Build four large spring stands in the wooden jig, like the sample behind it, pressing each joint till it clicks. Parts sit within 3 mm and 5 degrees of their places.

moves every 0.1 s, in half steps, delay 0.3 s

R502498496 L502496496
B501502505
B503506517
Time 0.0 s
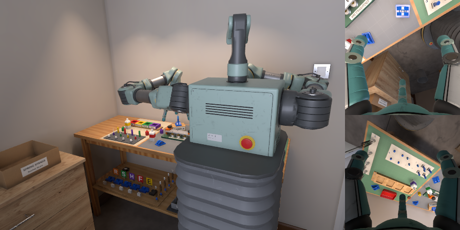C517 R586596525500600500413500550142t500418647i571541647m429541647e648552497 L501601572500600500587500450142t500582647i571459647m429459647e442558536

L498498499 B505513533
B507519549
B508523560
B509526568
B509527570
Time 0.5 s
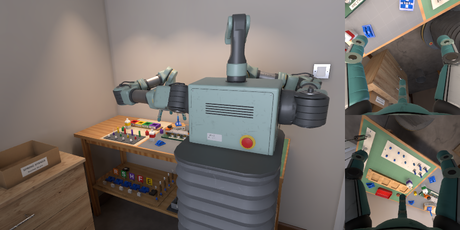C517 R581596528500600500411500546142t500418647i571541647m429541647e644552503 L494601571500600500589500454142t500582647i571459647m429459647e436558533

R501496494 B509527568
B508524561
B507519550
B505513536
B503507519
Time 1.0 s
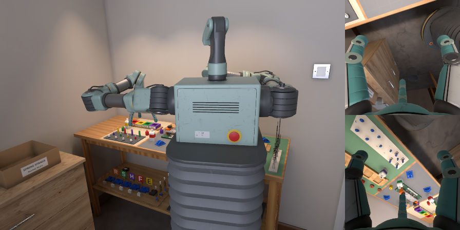C517 R543597545500600500402500521142t500418647i571541647m429541647e615552534 L448602564500600500598500479142t500582647i571459647m429459647e406558513

hold
hold
hold
hold
hold
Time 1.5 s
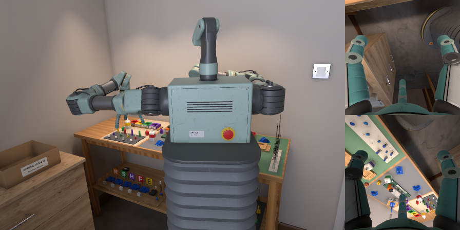C517 R530597548500600500401500512142t500418647i571541647m429541647e600552546 L434601558500600500599500488142t500582647i571459647m429459647e394558502

R498498499 B500500501
B502502507
B506505519
B510508533
L499500502 B514511545
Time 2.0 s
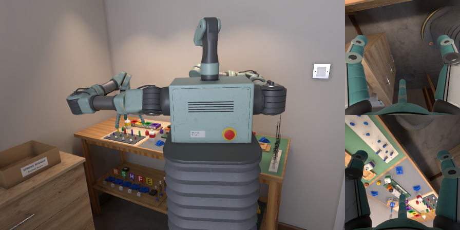C517 R530597548500600500401500512142t500418647i571541647m429541647e599552546 L434602558500600500599500488142t500582647i571459647m429459647e394558502

B517514555
B519516564
B521518571
B522519576
B523520579
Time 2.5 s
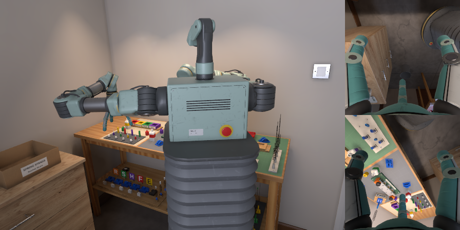C517 R515597553500600500400500499142t500418647i571541647m429541647e583552560 L418601551500600500600500501142t500582647i571459647m429459647e385558490

B522520579
L504496497 B522520576
B521518571
B519516565
B516514556
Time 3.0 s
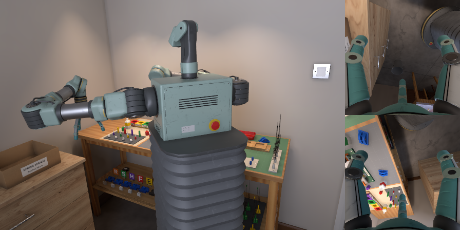C517 R474597556500600500405500469142t500418647i571541647m429541647e542552582 L382601525500600500595500531142t500582647i571459647m429459647e371558460

B514512546
B510508534
B506505521
hold
hold
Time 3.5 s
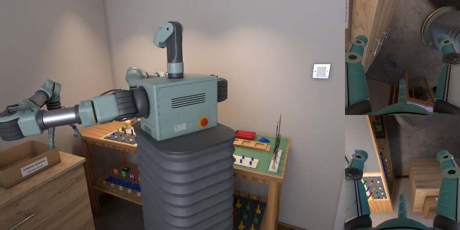C517 R447597551500600500413500450142t500418647i571541647m429541647e505552591 L363601501500600500587500550142t500582647i571459647m429459647e366558434

hold
hold
hold
hold
Re504486502
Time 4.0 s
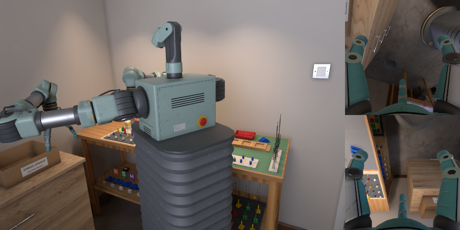C517 R445596550500600500415500448142t500418647i571541647m429541647e499552591 L362601498500600500585500552142t500582647i571459647m429459647e365558430

Re507464503
Re510440503
Re510422498
Re511420496
Re509416491
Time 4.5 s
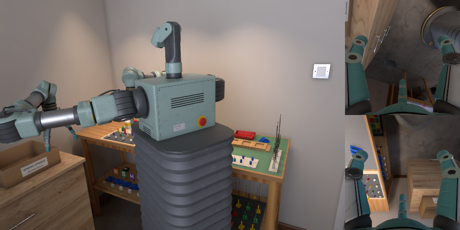C517 R444597550500600500415500448142t500418647i571541647m429541647e500550591 L362601498500600500585500552142t500582647i571459647m429459647e365558430

Re507412486
Re506408478
Re503412475
hold
R504496500e500466487
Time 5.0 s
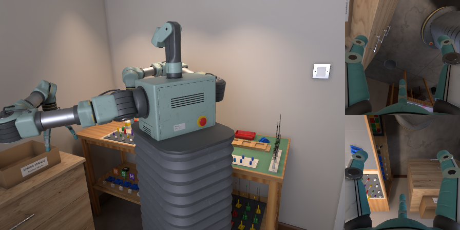C517 R444597550500600500415500448142t500418647i571541647m429541647e502533590 L362601498500600500585500552142t500582647i571459647m429459647e365558430

hold
hold
hold
hold
R507488508t500506500i495497500m505497500
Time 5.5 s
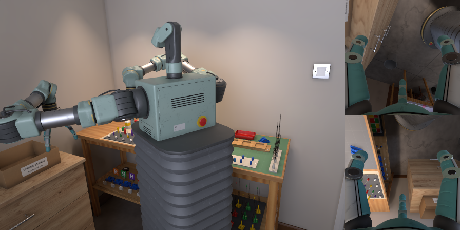C517 R444597550500600500415500448142t500418647i571541647m429541647e502522587 L362601498500600500585500552142t500582647i571459647m429459647e365558430

R514486522500498500500t500512500i490494500m510494500
R527504549500496500500t500511500i490494500m510494500
R541532576500494500500t500509499i491495499m509495499
R550558593500492500500t500506500i491495500m509495500
R553570601500492500500t500505500i490495500m510495500
R553576601500492500500t500506500i490494500m510494500
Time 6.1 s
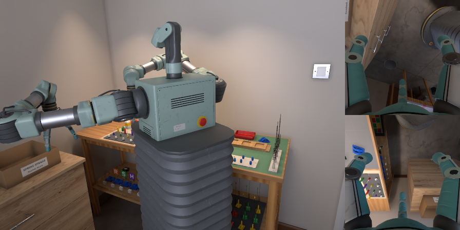C517 R446595553500600500415500447127t500429647i562536647m438536647e505521588 L362601498500600500585500552142t500582647i571459647m429459647e365558430

R551578600502492501500t500507500i490494500m510494500
R552580599502492501500t500508500i490494500m510494500
R552580599502492501500t500508500i490494500m510494500
R553580601500492500500t500508500i490494500m510494500
R553582601500492500500t500508500i490494500m510494500
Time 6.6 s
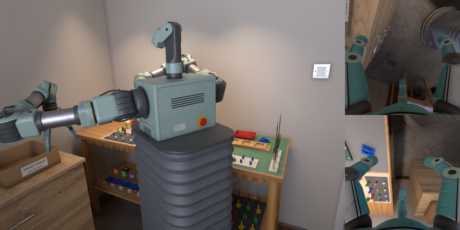C517 R455609573500600499418500443099t500438647i548528647m452528647e519530597 L362601498500600500585500552142t500582647i571459647m429459647e365558430

R551582600500492500500t500508500i489494500m511494500
R550584598502492501500t500510500i495497500m505497500
R549586595502492501500t500512500i495497500m505497500
R548586590502492501500t500512500e523554507
R538582572t500504499i493496498m507496498
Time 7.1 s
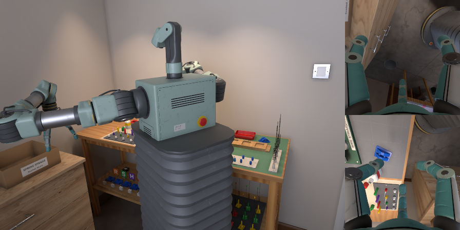C517 R465626594500600499421500438069t500450647i534519647m466519647e530541602 L362601498500600500585500552142t500582647i571459647m429459647e365558429

R527572549502496501500t500518494i476486489m524486489
R516550526t500504499i496498499m504498499
Rt500516496i485491494m515491494
Rt500495503i513508505m487508505
R503500499500500500500
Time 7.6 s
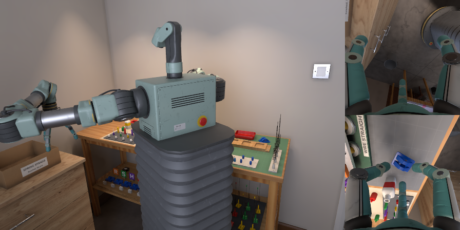C517 R473643610500600500424500434042t500465645i523513645m477513645e536551603 L362601498500600500585500552142t500582647i571459647m429459647e365558429

hold
hold
hold
hold
R503496499
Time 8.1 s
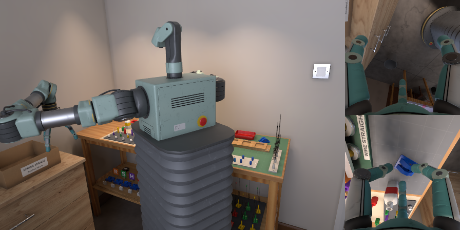C517 R474647612500600500425500434043t500469646i525515646m475515646e536554603 L362601498500600500585500552142t500582647i571459647m429459647e365558429

R504494497
hold
hold
hold
R506516501
R509534504
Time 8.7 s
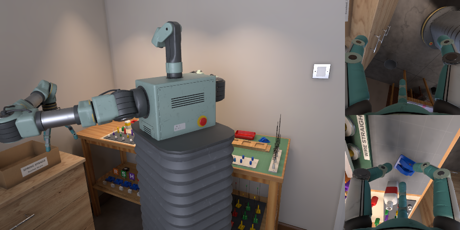C517 R474647612500600500425500434049t500467647i528517646m472517646e536554603 L362601498500600500585500552142t500582647i571459647m429459647e365558429

R509544504
R505540503
R504526500
R503512499
hold
hold
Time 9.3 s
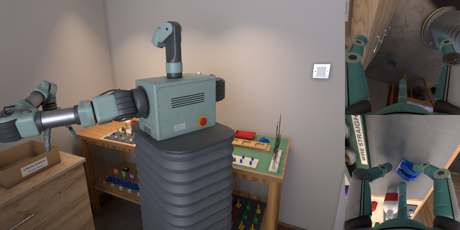C517 R475653612500600500425500434049t500467647i528517646m472517646e535558603 L362601498500600500585500552142t500582647i571459647m429459647e365558429

hold
R503500499t500508500i493496500m507496500
Rt500512500i490494500m510494500
Rt500512500i490494500m510494500
Rt500502499i497498499m503498499
Rt500502498i494497497m506497497
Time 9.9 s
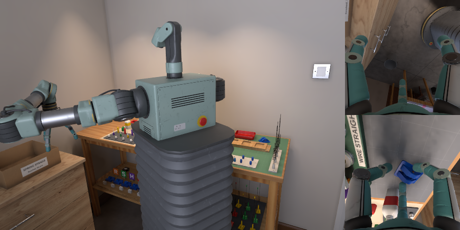C517 R475655612500600500425500434047t500469647i527516646m473516646e535559603 L362601498500600500585500552142t500582647i571459647m429459647e365558429

Rt500504497i490495495m510495495
hold
R503494499
R503484499
R503472499
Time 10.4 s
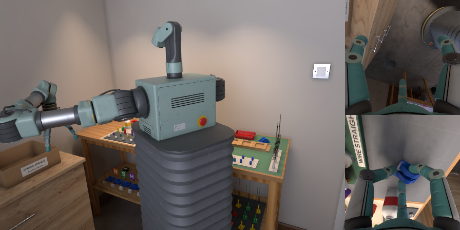C517 R475655612500600500425500434030t500479645i522510646m478510646e535559603 L362601498500600500585500552142t500582647i571459647m429459647e365558429

R510446498
R523424498500498500500
R554414499500494500500
R587416500500490500500
R616428499500488500500
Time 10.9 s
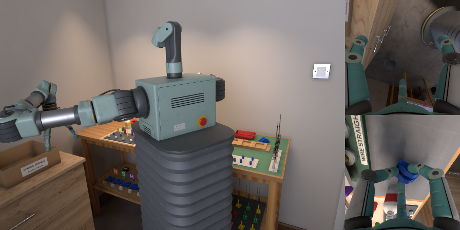C517 R475652612500600500425500434026t500483644i521508645m479508645e536557603 L362601498500600500585500552142t500582647i571459647m429459647e365558429

R630436499500488500500
R638446500500488500500e628456480
R639452498498486499500e629464472
R639456498498486499500e638484463
R639458498498486499500
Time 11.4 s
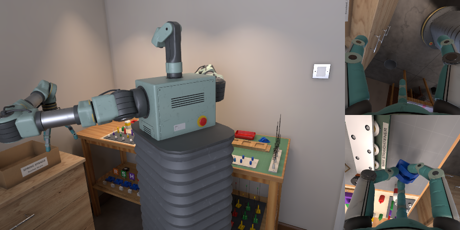C517 R492636613500600501429500430026t500483644i521508645m479508645e555545603 L362601498500600500585500552142t500582647i571459647m429459647e365558429

R640460499500486500500e638508445
R642462500500486500500e633514436
R643464498500484500500e629518427
R642466500500484500500e617528424
R643470498499486497500e608532419
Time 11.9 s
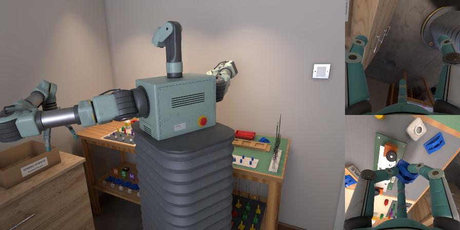C517 R519627613500600500436500423026t500483644i521508645m479508645e583541595 L362601498500600500585500552142t500582647i571459647m429459647e365558429

R643476498499486497500
R643484498501486498500
R640500499500484500500
R627528499500486500500
R607560499500488500500
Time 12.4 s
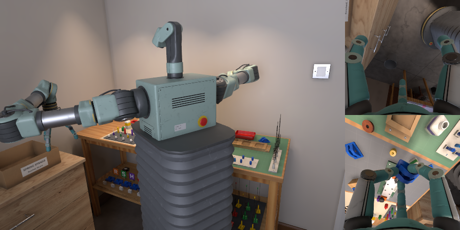C517 R546621613499600500443500418026t500483644i521508645m479508645e609547578 L362601498500600500585500552142t500582647i571459647m429459647e365558430

R577594497
R547616499501496498500
R523616498501498498500
R510600498
R504566497
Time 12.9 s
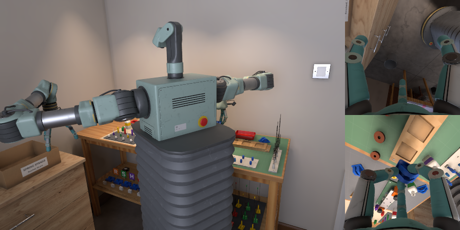C517 R573628613499600500452499412026t500483644i521508645m479508645e621555563 L362601498500600500585500552142t500582647i571459647m429459647e365558430

hold
hold
hold
hold
L501498498
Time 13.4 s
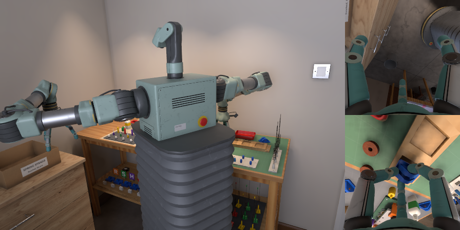C517 R576646613500600500453500412026t500483644i521508645m479508645e619555567 L362601498500600500585500552142t500582647i571459647m429459647e365558430

hold
hold
R498498499
hold
hold
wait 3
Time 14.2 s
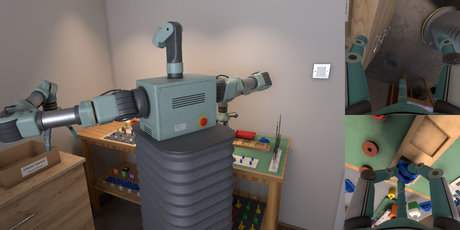C517 R575647613500600500453500412026t500483644i521508645m479508645e619555567 L362601498500600500585500552142t500582647i571459647m429459647e365558430

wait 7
R501506494
R501514489
R501520489
R499518493
R500518496
R502518496
R502514496
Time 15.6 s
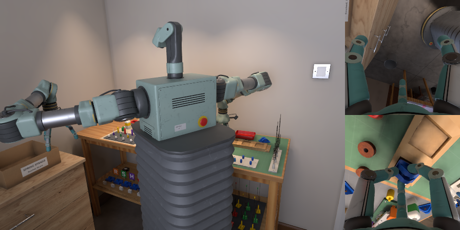C517 R575649612500600500453500412026t500483644i521508645m479508645e618555568 L362601498500600500585500552142t500582647i571459647m429459647e365558430

hold
hold
R501498498
hold
hold
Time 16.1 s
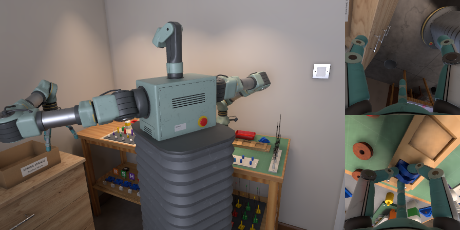C517 R575653612500600500452500412026t500483644i521508645m479508645e617556569 L362601498500600500585500552142t500582647i571459647m429459647e365558430

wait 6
R501496498t500496501i495501498m505501498
R501494498t500490502i502505500m498505500
R501490498t500485503i507508501m493508501
R499478497i507508501m493508501
R500462500i506506501m494506501
R502446505500504500500i503503501m497503501
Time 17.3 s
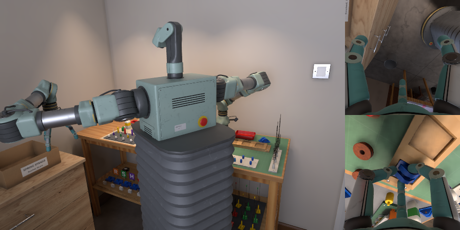C517 R575652612500600500453500412032t500477645i522510645m477510645e617556569 L362601498500600500585500552142t500582647i571459647m429459647e365558430

R502438519500508500500m499501500
R501448549500522500500
R496462585500538500500i500499500e461494548 Le500502504
R488480612500550500500e436492573
R479494625498558499500e418498587 Le500502504
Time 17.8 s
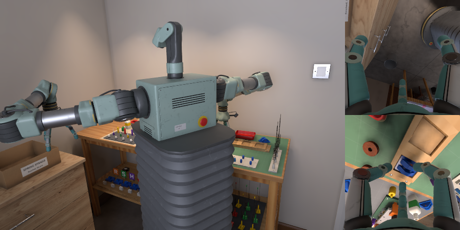C517 R576644614500600500450500413050t500467647i529517647m471517646e619555566 L362601498500600500585500552142t500582647i571459647m429459647e365558430

R467500626500562500500
R458506624500562500500
R447508619503562499500
R438510614503562499500
R431514606503560499500
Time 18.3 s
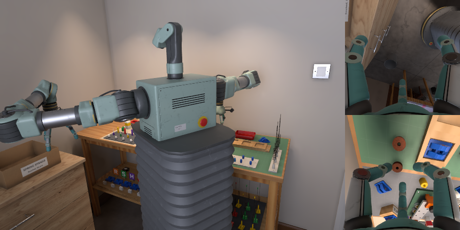C517 R572641637500600499423499437050t500467647i529516647m471517646e608554579 L362601499500600500585500552142t500582647i571459647m429459647e365558430

R430520595503554499500
R443528568502540501500
R459532543502526501500
R480526519
hold
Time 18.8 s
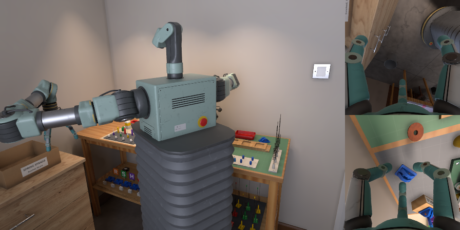C517 R559645659500600499404500473050t500467647i529516647m471517646e583559595 L362601498500600500585500552142t500582647i571459647m429459647e365558430

hold
hold
hold
hold
R502510496501500498500
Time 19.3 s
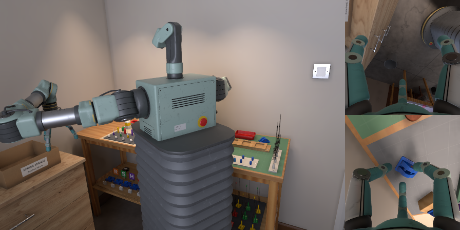C517 R555649663500600500402500481050t500467647i529516647m471517646e572564599 L362601498500600500585500552142t500582647i571459647m429459647e365558429

R504522497
R504530495
R504526497
R504518497
hold
hold
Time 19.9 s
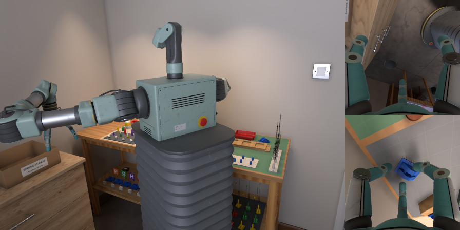C517 R556652663500600500402500481050t500467647i529516647m471517646e571567599 L362601498500600500585500552142t500582647i571459647m429459647e365558429

hold
R500496496
hold
hold
hold
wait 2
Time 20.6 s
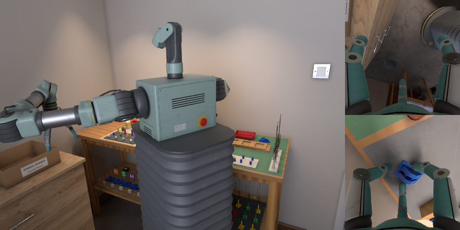C517 R556655663501600500402501481050t500467647i529516647m471517646e570568599 L362601498500600500585500552142t500582647i571459647m429459647e365558429

hold
R502496496
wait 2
R500498496t500504500i496498500m503498500
Rt500512500i489494500m510494500
Rt500512500
R502498496t500505500i494497500m509494500
Rt500501500i498499499m501500500
Rt500502498i494498497m504498498
Rt500507497i489495495m508496496
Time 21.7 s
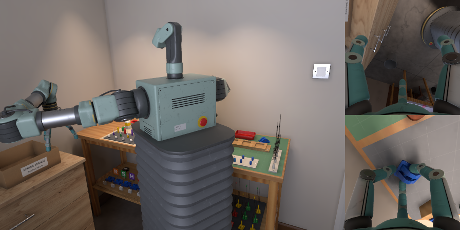C517 R556655663501600500402501481032t500478647i522512647m478512647e570568599 L362601498500600500585500552142t500582647i571459647m429459647e365558429

R502494496t500508497i488494495m511495495
R502484496
R502472496
R503450493i489498496
R510432485500496500500
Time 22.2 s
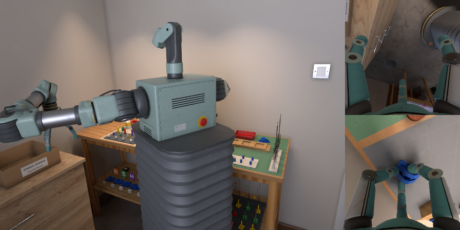C517 R556655663501600500402501481025t500484644i520508646m478509646e570568599 L362601498500600500585500552142t500582647i571459647m429459647e365558429

R528428460500488500500
R550436433500478500500
R569454409500468500500
R579468396499464502500
R582480391497462501500
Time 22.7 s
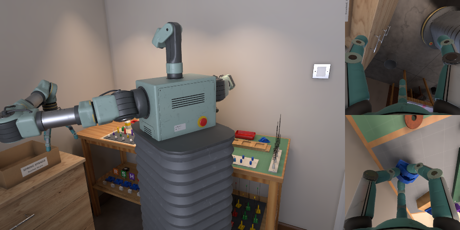C517 R558644660501600501402501478024t500486643i520507646m478509646e577561598 L362601498500600500585500552142t500582647i571459647m429459647e365558429

R584488387497460501500
R584492387498460499500
R584496387500460500500
R585496388500460500500
R585498388500460500500
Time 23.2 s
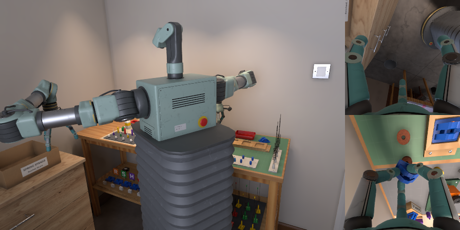C517 R574639639500600500411501454024t500486643i520507646m478509646e603554583 L362601498500600500585500552142t500582647i571459647m429459647e365558430

R585498388498462499500
R585500388498462499500e568512384
R585502388498462499500e560516380
R583506389499460502500
R578514395499462502500
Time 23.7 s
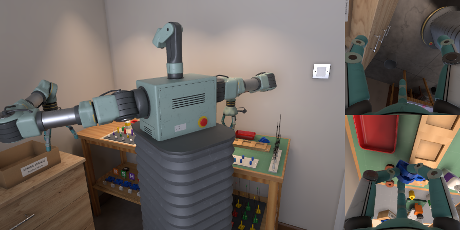C517 R592639617501600501427501431024t500486643i520507646m478509646e623555561 L362601498500600500585500552142t500582647i571459647m429459647e365558430

R570524405500466500500
R552536430498476499500
R533544456498486499500
R515536478
R506520492500498500500
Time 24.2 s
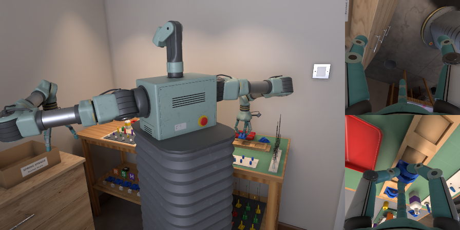C517 R608642596500600501448501415024t500486643i520507646m478509646e633557537 L362601498500600500585500552142t500582647i571459647m429459647e365558430

hold
hold
hold
hold
hold
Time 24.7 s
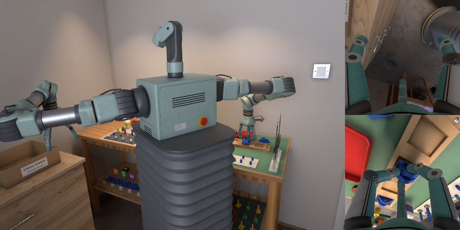C517 R610648592501600500451500413024t500486643i520507646m478509646e634558534 L362601498500600500585500552142t500582647i571459647m429459647e365558430

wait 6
R501498498
hold
hold
R503502499
R504508502502504501500
R504512502
R502512501
R500514500e497508510
R501518498e497512505
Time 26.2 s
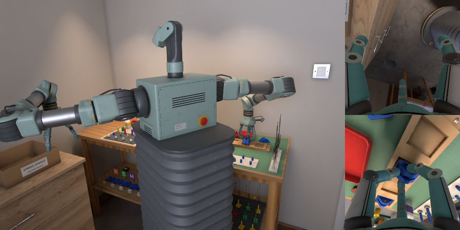C517 R611648592501600500451500413024t500486643i520507646m478509646e634558534 L362601498500600500585500552142t500582647i571459647m429459647e365558430

R501516498
hold
hold
hold
hold
